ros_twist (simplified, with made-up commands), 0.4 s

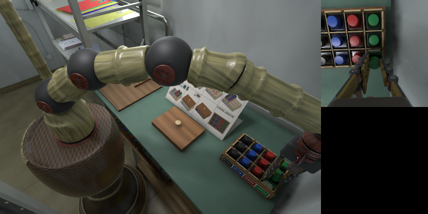R 693 -463 122, 0 0 -100, 34 -94 0, 25. Base. Camera 231 -543 715, 23 66 -72, 94 -35 -2

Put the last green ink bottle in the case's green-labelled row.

twist: {linear: {x: 0.001, y: -0.002, z: -0.082}, angular: {x: 0.00, y: 0.00, z: 0.00}}
gripper: {position: 0.015}
cmd_vel: {linear: {x: 0.000, y: 0.000}, angular: {z: 0.000}}
